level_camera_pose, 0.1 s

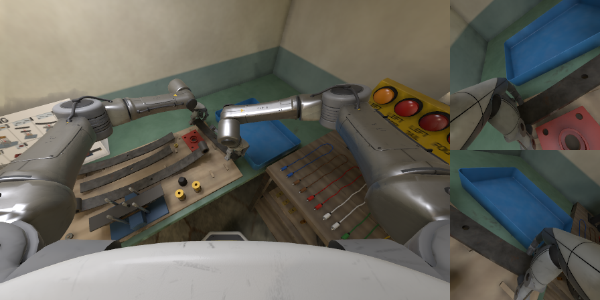R 42 618 393, -20 97 -15, 75 25 62, 27, tips 15 21 123, 17 80 123, 7 48 68, -11 47 60. L -149 610 608, -20 97 -14, -70 -24 -67, 27, tips 15 -21 123, 17 -80 123, 7 -48 67, -11 -46 60. Base. Head 0 55. Camera 687, 0 82 57, 100 0 0
R510655348480597485575525562027t500500500i500500500m500500500r500500500 L463652402480597486430476433027t500500500i500500500m500500500r500500500 B500500500 E500500

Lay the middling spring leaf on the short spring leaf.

R513652348482597485571523567012t502529491i505473489r500499500 L462650399483597486434478428012t502471491i505527489
